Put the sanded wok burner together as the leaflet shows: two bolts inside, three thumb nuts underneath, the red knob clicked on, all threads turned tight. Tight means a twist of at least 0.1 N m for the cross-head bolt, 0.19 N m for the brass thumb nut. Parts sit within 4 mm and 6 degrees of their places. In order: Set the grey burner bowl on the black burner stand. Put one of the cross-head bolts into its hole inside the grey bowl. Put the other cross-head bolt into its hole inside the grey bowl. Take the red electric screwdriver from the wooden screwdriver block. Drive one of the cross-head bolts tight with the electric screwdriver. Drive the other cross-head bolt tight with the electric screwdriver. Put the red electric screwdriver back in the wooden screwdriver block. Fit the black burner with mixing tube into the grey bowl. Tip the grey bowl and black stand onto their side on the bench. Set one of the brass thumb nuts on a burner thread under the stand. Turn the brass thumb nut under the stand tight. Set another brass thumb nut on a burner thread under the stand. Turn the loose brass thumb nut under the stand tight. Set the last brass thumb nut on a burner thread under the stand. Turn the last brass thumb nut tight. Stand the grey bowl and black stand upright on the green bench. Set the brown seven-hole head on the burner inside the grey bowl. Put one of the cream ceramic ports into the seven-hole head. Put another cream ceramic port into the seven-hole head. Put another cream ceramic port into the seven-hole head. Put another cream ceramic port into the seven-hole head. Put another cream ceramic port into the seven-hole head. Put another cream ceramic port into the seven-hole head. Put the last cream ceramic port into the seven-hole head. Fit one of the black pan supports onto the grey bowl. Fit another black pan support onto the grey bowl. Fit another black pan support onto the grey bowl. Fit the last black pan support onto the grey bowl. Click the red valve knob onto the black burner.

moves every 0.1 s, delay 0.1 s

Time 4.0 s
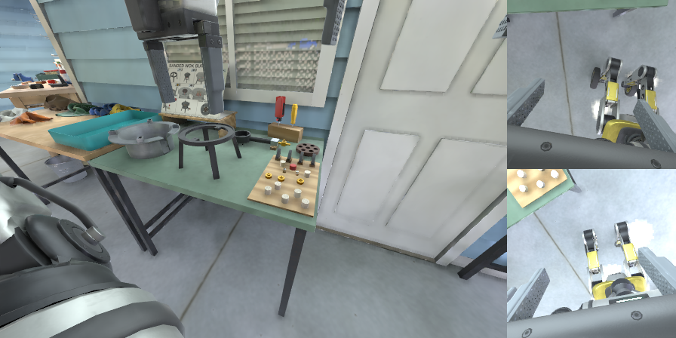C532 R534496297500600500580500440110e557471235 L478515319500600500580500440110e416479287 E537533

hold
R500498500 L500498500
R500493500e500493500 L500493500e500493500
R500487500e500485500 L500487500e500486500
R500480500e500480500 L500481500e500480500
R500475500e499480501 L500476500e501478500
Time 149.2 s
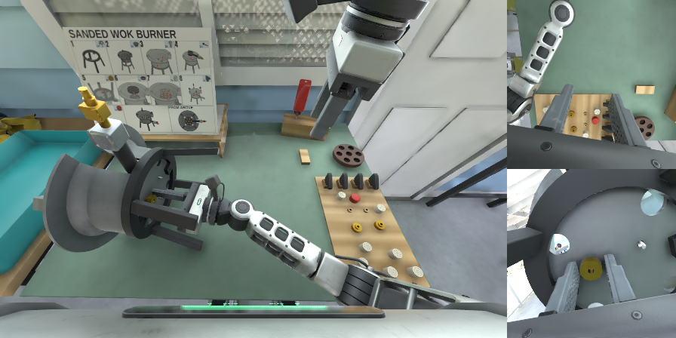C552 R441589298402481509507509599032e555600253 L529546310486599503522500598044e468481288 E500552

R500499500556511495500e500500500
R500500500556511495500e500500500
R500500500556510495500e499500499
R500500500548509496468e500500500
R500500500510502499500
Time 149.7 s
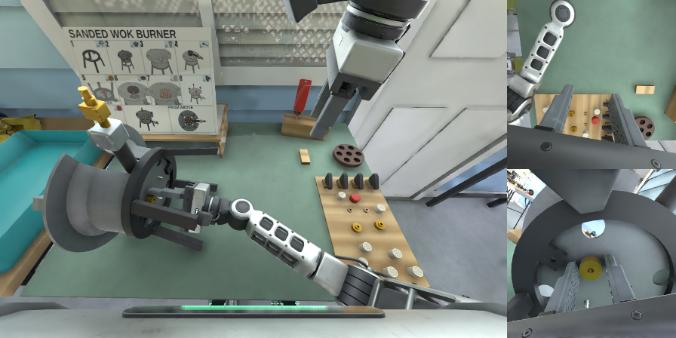C552 R441589298402481508521420557032e554600253 L529546310486599503522500598044e468481288 E500552

R500500500469494503500
R500500500448490505500e509496514
R500501500444489505500
R500501500444489505500
R500501500445489504500e509494517
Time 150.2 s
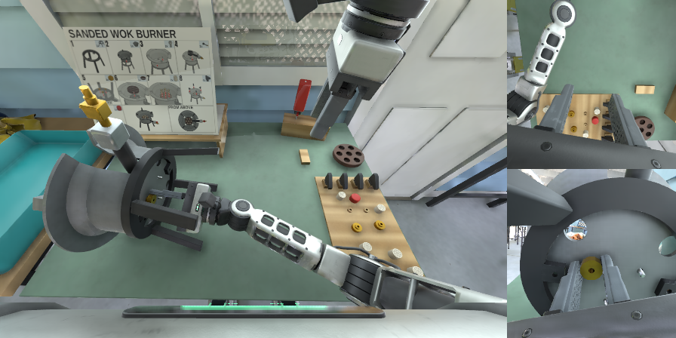C552 R440589298402480509514471595025e557599258 L529545310486599503522500598044e468481288 E500552

R500501500445489504500
R500501500445489505500e503497506
R500501500444489505500e500500500
R500501500444489505500e500500500
R500501501445489505500e500500500
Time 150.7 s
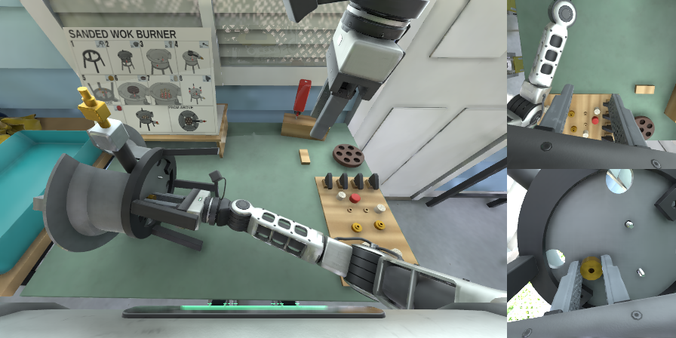C552 R440589298402481509494567574025e560597263 L529546310486599503522500598044e468481288 E500552

R500501501445489505500e499500499
R500501501444489505500e500500500
R500501501452491504510e500500500
R500501501490498501507
R500499500531506497500
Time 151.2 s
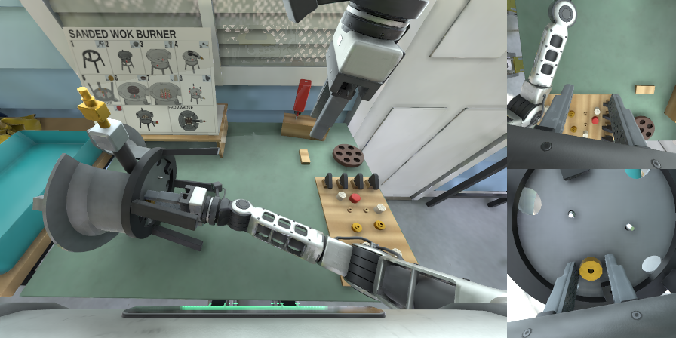C552 R440590298402481509481598491035e560597263 L529546310486599503522500598044e468481288 E500552

R500499499552510495500
R500499500556511495500
R500499500555510495500e491505485
R500500500555510495500e493503489
R500500500556511495500e495502493
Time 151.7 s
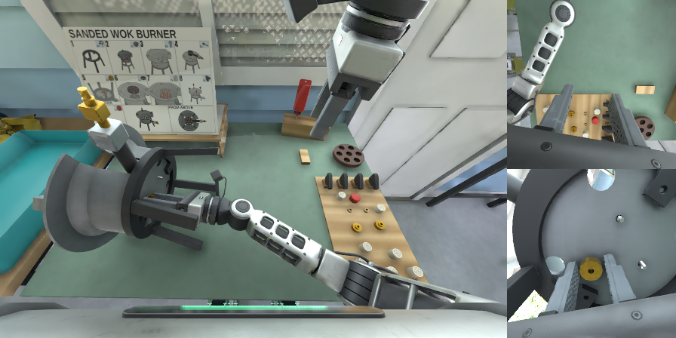C552 R441589298402481509494565576032e556600255 L529546310486599503522500598044e468481288 E500552

R500500500556511495500e498500497
R500500500555511495500e500500499
R500500500555511495500e500500500
R500500500556511495500e499500499
R500500500556511495500e500500500
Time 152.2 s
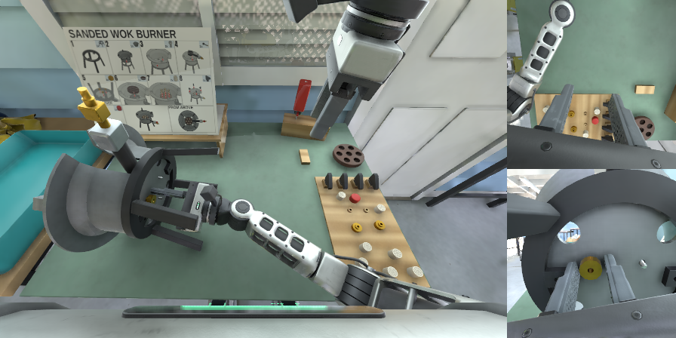C552 R440589298402481509515469594032e555600253 L529546310486599503522500598044e468481288 E500552

R500500500556511495500e500500500
R500500500548509495468e500500501
R500500500510502499500
R500500500469494503500e506497511
R500500500448490505500
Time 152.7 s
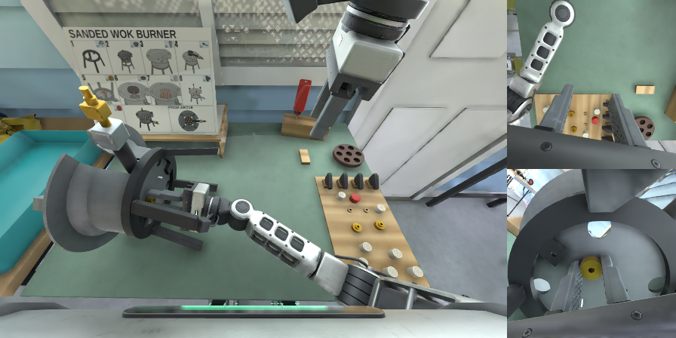C552 R440589298402481509521422559024e555600253 L529546310486599503522500598044e468481288 E500552

R500501500444489505500e509495517
R500501500444489505500
R500501500445489505500
R500501500445489505500
R500501500445489505500e503498506
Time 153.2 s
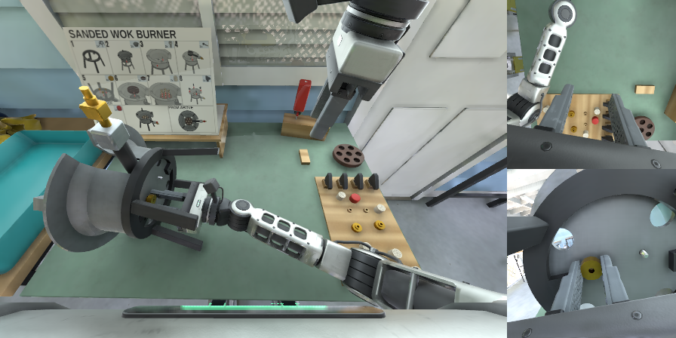C552 R440589298402481509507512599023e559598261 L529546310486599503522500598044e468481288 E500552

R500501500444489505500e501499502
R500501500444489505500e500499501
R500501500445489505500e499500500
R500501501445489505500e499501500
R500501501445489505500e500500501
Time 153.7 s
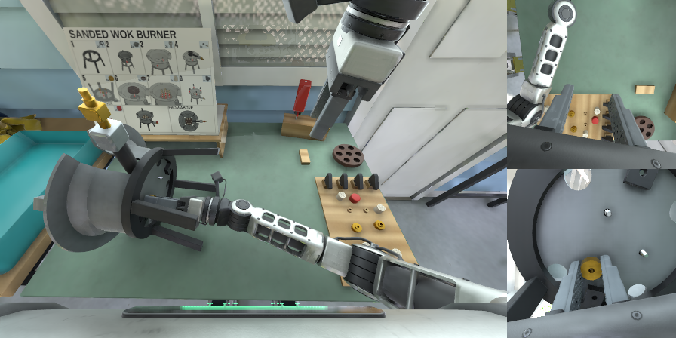C552 R440589298402481509486590541023e560597263 L529546310486599503522500598044e468481288 E500552

R500501501452491504510e500500500
R500501501489498501509
R500500500530506497500
R499498499552510495500
R500498500556510495500e491505485
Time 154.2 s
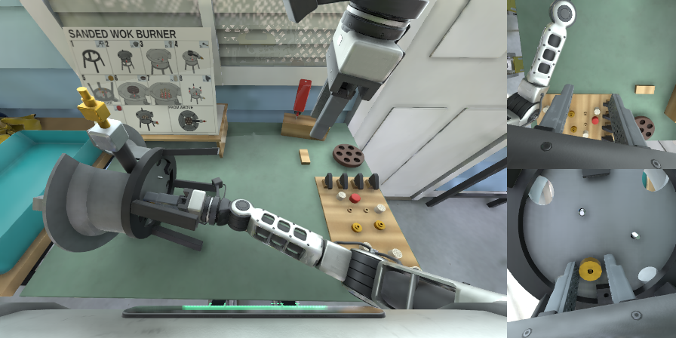C552 R440589298402482509484596523032e559598261 L529546310486599503522500598044e468481288 E500552

R500499500555510495500
R500500500555511495500e491504485
R500500499555511495500e495502492
R500500500555510495500e499500499
R500500500555510495500e500500500
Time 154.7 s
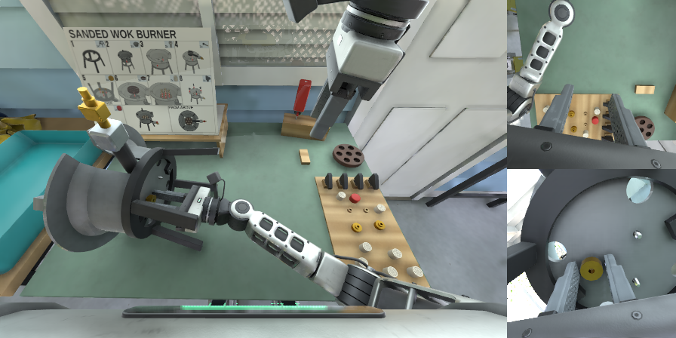C552 R440589298402481509503530595032e555600253 L529546310486599503522500598044e468481288 E500552

R500500500555511495500e500500500
R500500500555511495500e500500499
R500500500556511495500e500500500
R500500500556511495500e499500500
R500500500552510495500e499500499
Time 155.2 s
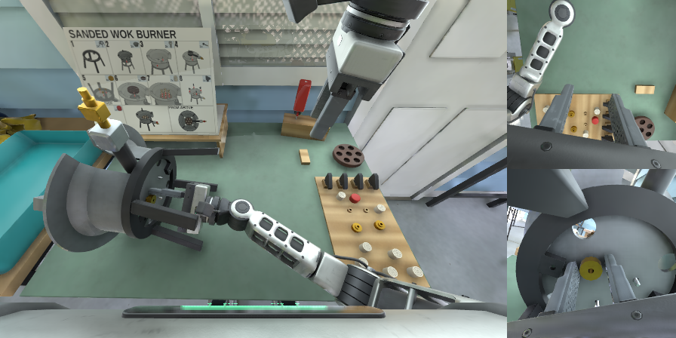C552 R440589298402481509520434573032e554600253 L529546310486599503522500598044e468481288 E500552

R500500500533506497500
R500500500
hold
hold
R500500500479496502468e505499507
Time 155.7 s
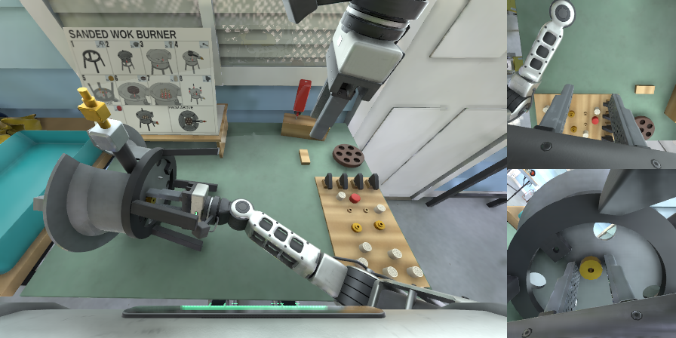C552 R440589298402481509521411540032e554600253 L529546310486599503522500598044e468481288 E500552

R500500500459492504500
R500500501450491504500e509496514
R500500500450490504500
R500501500450490505500e508495515
R500501501450490505500
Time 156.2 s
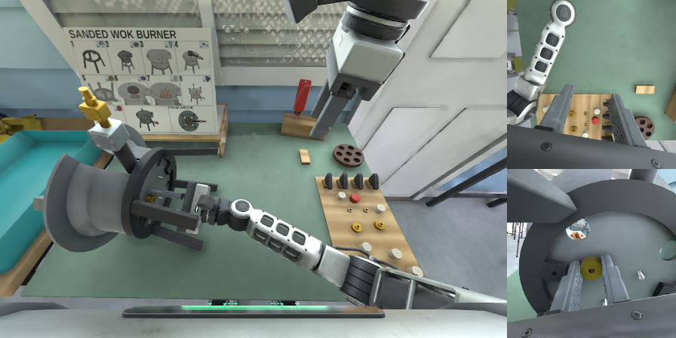C552 R440589298402481509515465592024e557599258 L529546310486599503522500598044e468481288 E500552

R500501501450490504500
R500501501451491504500e504498507
R500500500502500500500e500500499
hold
hold
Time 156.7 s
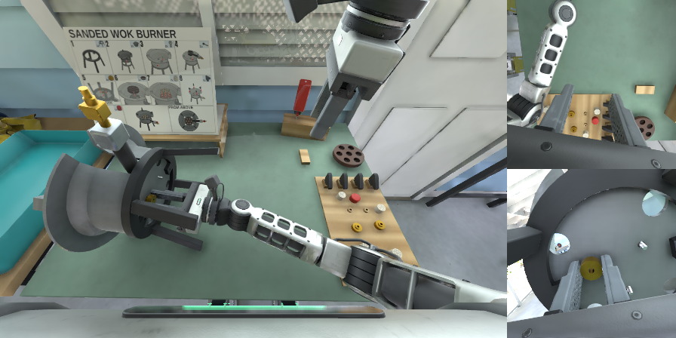C552 R440589298402480508507509599024e559597262 L529546310486599503522500598044e468481288 E500552

hold
hold
R500500500485498501500
R500501500473495502500
R500500500479496502500
hold
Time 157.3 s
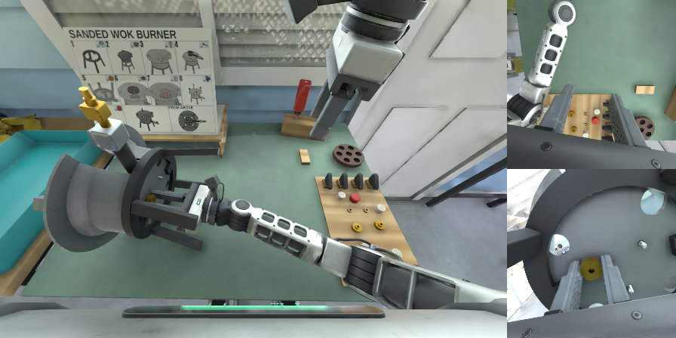C552 R440589298402481509504526597025e560597263 L529546310486599503522500598044e468481288 E500552

hold
R500500501499500500511
hold
hold
hold
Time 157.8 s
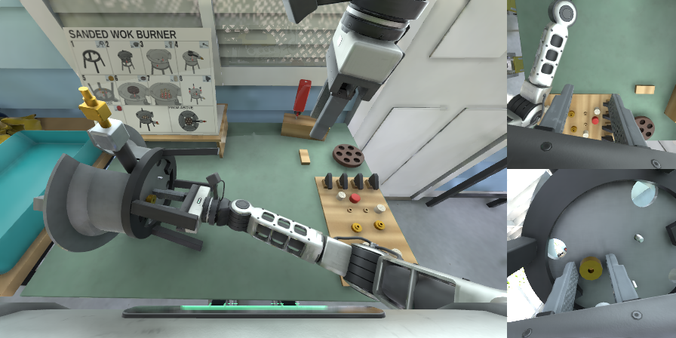C552 R440589298402481509502533595036e560597263 L529546310486599503522500598044e468481288 E500552

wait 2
R502500499
R513502498
R526505497
R537507497
R541508496500499500506
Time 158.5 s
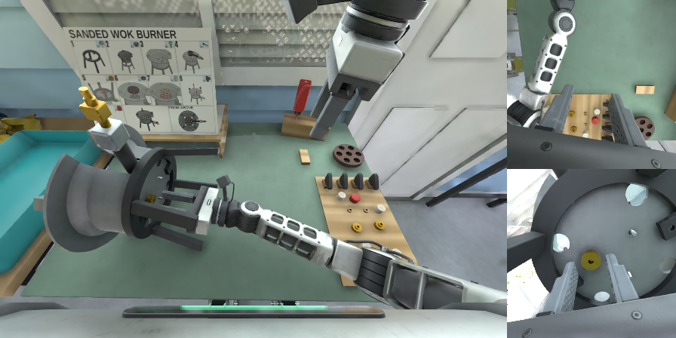C552 R448591297402481509503533595036e565597261 L529546310486599503522500598044e468481288 E500552

R539507497499499497500
R537505498497498492500
R544506498494497483500
R554509498491495477500
R554511498490495475500
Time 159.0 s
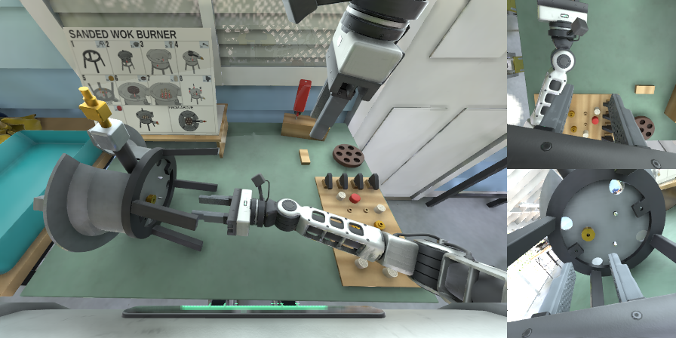C552 R471594296400499506505538592042e588590263 L529546310486599503522500598044e468481288 E500552

R548510498490496475500e543427539
R544510498491496476500e530429531
R543510498491495476500e520433524
R543510497490495475500e514440516
R545510498489500474500e512447507
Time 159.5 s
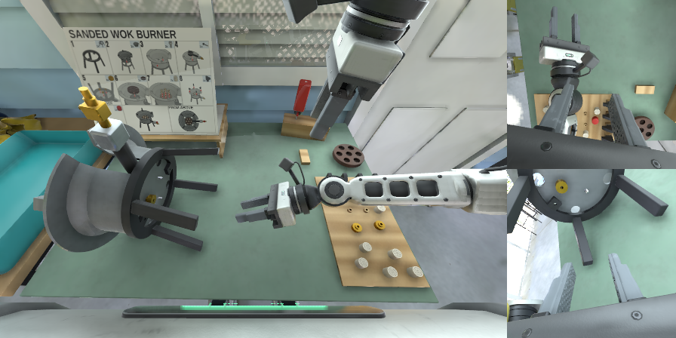C552 R496600294410542495518548586042e610553281 L529546310486599503522500598044e468481288 E500552

R550511500488508473500e512448500
R554511501489515473500e515462488
R554511501490520474500
R554511501491524475500
R555510502491526476500e517496472 Le500499500
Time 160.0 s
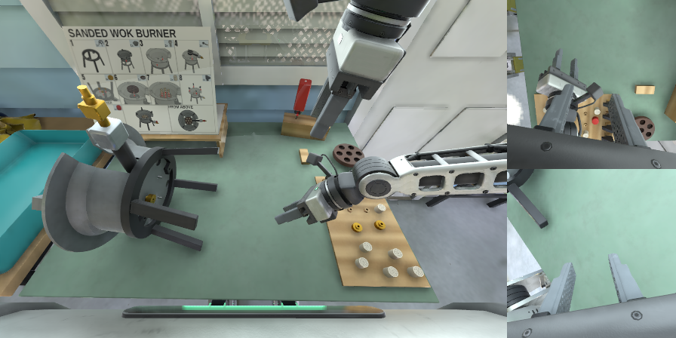C552 R523604294437578500559547566042e619530278 L529545310486599503522500598044e468481288 E500552

R558510502491526476500e516499472
R562511500490526475500
R565511500491525475500
R568510499491524476500
R566509498492522479500
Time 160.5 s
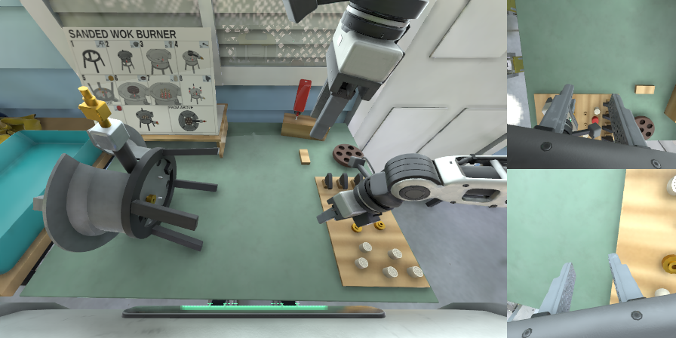C552 R555610294478597506595521522042e627529263 L529546310486599503522500598044e468481288 E500552

R558507498494517483500
R543509499496511488500
R524513500497505494500
R509514500
R502508500500500499500
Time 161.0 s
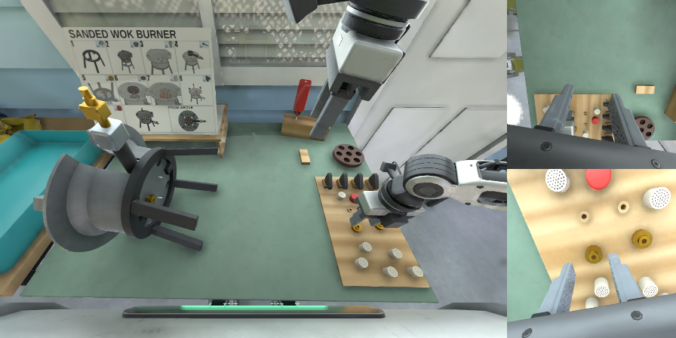C552 R577615293499600500600501499042e630530254 L529546310486599503522500598044e468481288 E500552

hold
R500500500
hold
R500504500
R501512499499500500500
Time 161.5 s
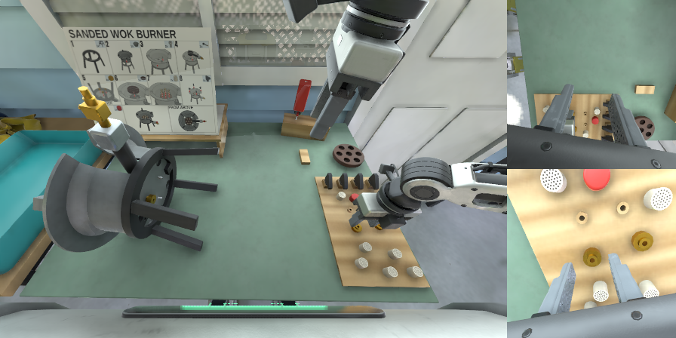C552 R577616293500600501600500499042e630530255 L529546310486599503522500598044e468481288 E500552

R501517498
R500518499
R500514500
R500507500
hold
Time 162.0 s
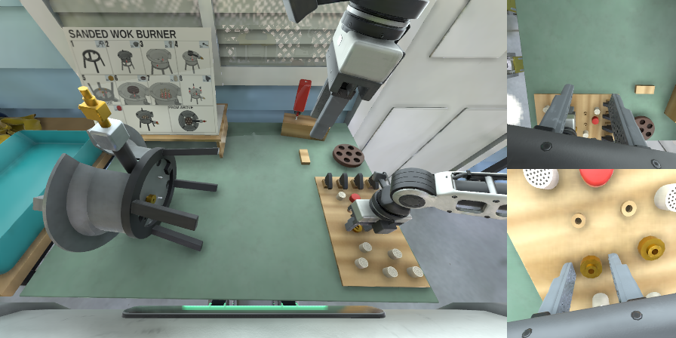C552 R577624293500600500600500499042e629532258 L529546310486599503522500598044e468481288 E500552

hold
R500499500500500500460
R500500500500500500460
R500500500500500500460
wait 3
R499490501
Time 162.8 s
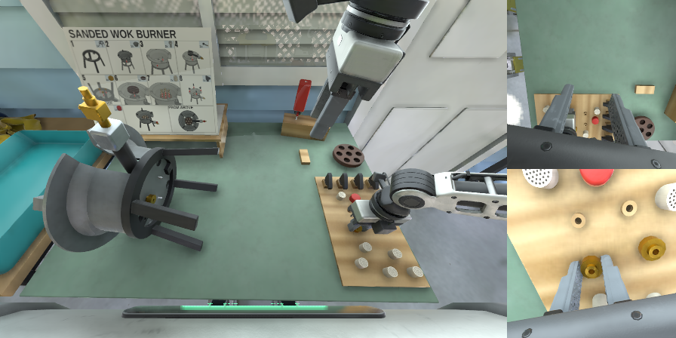C552 R577624293500600500600500499025e629532258 L529546310486599503522500598044e468481288 E500552

R496479502500500502500
R485472507501501509500
R472471512502501518500
R463468515503502527500
R460464516504503534500
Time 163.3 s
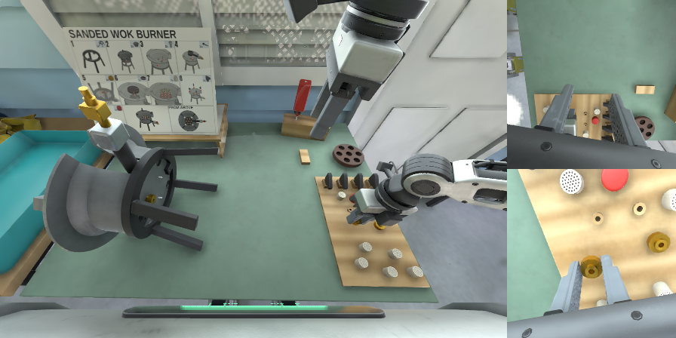C552 R571613296487599501599513498025e630530254 L529546310486599503522500598044e468481288 E500552

R461463515505504537500
R463463514505504537500
R466464513505503537500
R467463513505503537500
R469462511504504536500
